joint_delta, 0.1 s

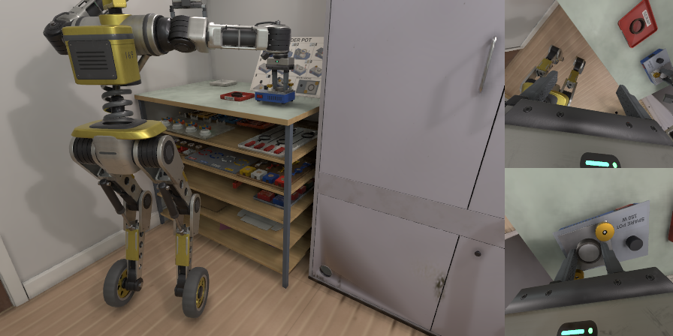R joints 56 83 -55 91 -94 92 37, 390 -502 926, 0 -1 -100, 50 86 -1, 44. L joints 125 -13 -83 68 -57 100 -83, 321 -142 1166, 0 0 -100, 20 -98 0, 110. Torso joints 394. Base. Camera -974 -631 1156, 90 17 -41, 18 -98 -3

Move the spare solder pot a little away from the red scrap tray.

R506503507502506508500490 L500503500506500498503500 B500500500
